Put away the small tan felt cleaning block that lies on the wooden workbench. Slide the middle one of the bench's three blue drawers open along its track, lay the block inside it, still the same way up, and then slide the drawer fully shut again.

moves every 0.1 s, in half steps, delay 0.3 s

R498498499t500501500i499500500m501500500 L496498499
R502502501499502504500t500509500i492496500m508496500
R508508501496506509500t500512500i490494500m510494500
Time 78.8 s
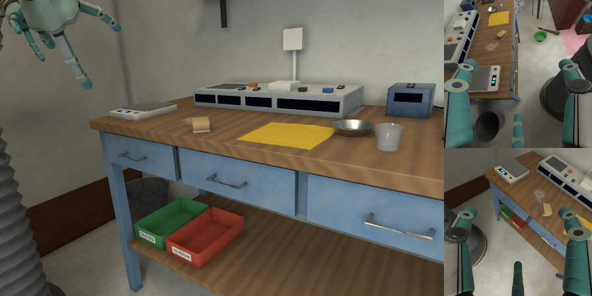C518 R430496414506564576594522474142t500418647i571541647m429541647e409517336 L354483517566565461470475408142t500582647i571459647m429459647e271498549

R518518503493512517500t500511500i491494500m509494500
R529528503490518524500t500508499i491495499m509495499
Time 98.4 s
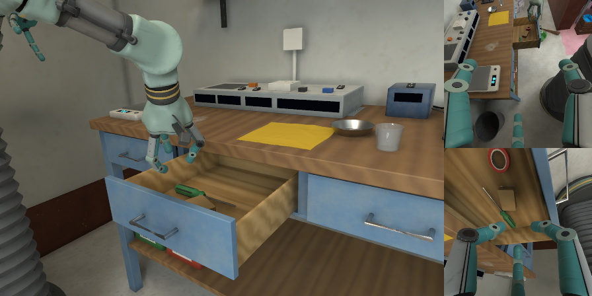C518 R468552398498592540400495506049t500467646i528516646m472516646e421463337 L354483517566565461470475408142t500582647i571459647m429459647e271498549

R429516403502508494500t500502500i496498499m504498499
R434542411503508493500t500499501i501501501m498501501
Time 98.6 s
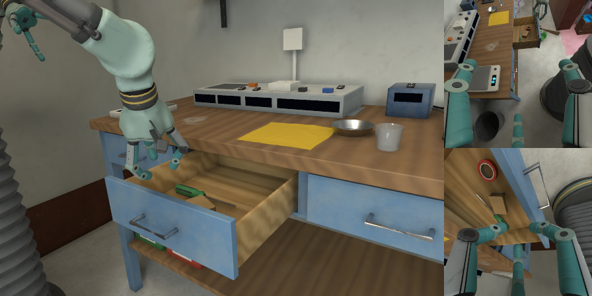C518 R461552389500591540400497508044t500470646i526515646m475515646e415454333 L354483517566565461470475408142t500582647i571459647m429459647e271498549

R449572434503508493500
R471598460503508493500
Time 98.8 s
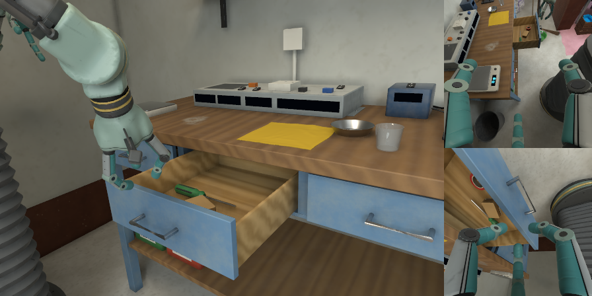C518 R456553381503591541401499510042t500471646i525515646m475514646e412452331 L354483517566565461470475408142t500582647i571459647m429459647e271498549

R489614485500508494500t500499500
R501618498500506494500
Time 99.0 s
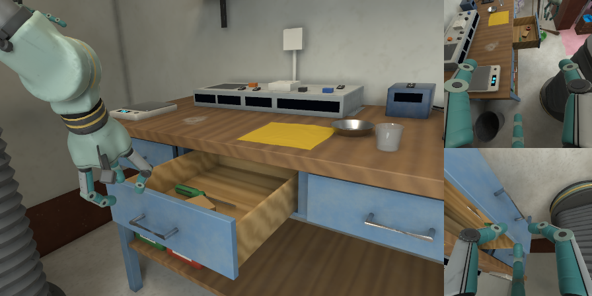C518 R450559372507590542401502513042t500470646i525515646m475515646e406452325 L354483517566565461470475408142t500582647i571459647m429459647e271498549

R506598511500506496500
R515564521
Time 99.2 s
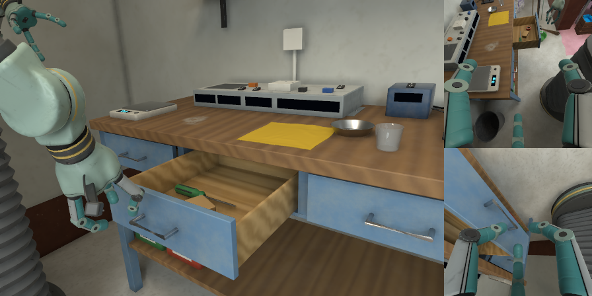C518 R449570370510590543401503516044t500470647i526515646m474515647e408460324 L354483517566565461470475408142t500582647i571459647m429459647e271498549

R515530521499502497500
R508510512
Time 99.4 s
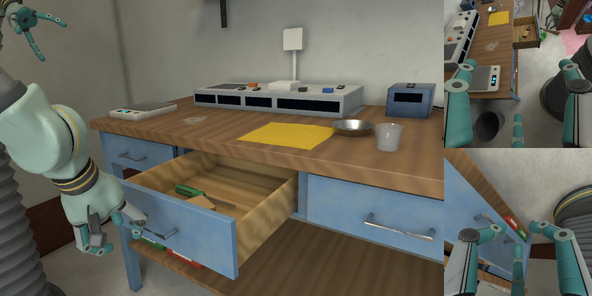C518 R449579371512590543402504517044t500470646i526515646m474515647e409464325 L354483517566565461470475408142t500582647i571459647m429459647e271498549

hold
hold
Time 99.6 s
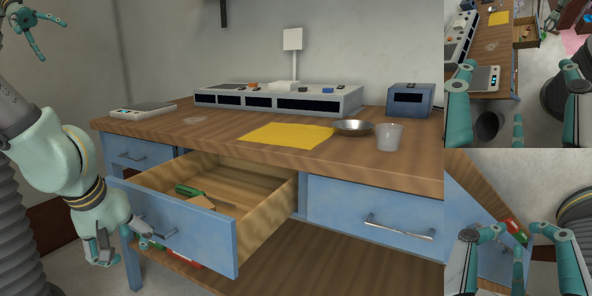C518 R451585374513589543402505518044t500469646i526515646m474515647e414471328 L354483517566565461470475408142t500582647i571459647m429459647e271498549

hold
hold
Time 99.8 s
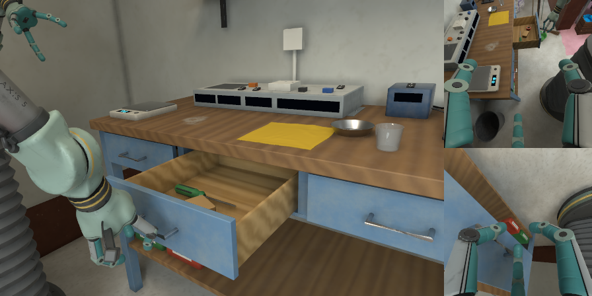C518 R452585374513589543402506518044t500469646i526515646m474515647e414472328 L354483517566565461470475408142t500582647i571459647m429459647e271498549

R506496511
R515496521
R523496533
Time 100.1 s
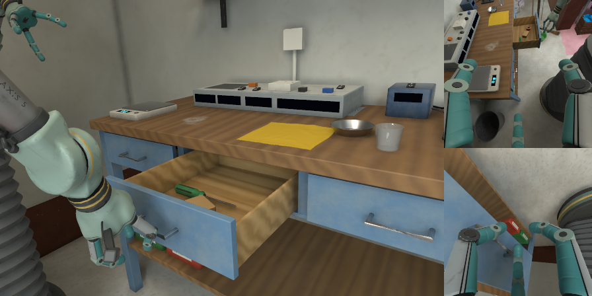C518 R452585374513590543402506519044t500469646i526515646m474515647e414471328 L354483517566565461470475408142t500582647i571459647m429459647e271498549

R531496540
R545496559502500501500m496498500
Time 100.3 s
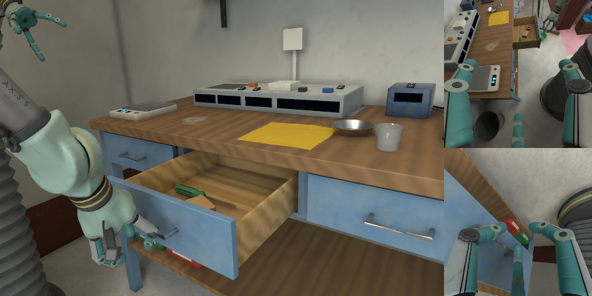C518 R453585376513590543402506518044t500469646i526515646m475516647e415472329 L354483517566565461470475408142t500582647i571459647m429459647e271498549

R555496574
R562496583m495497500
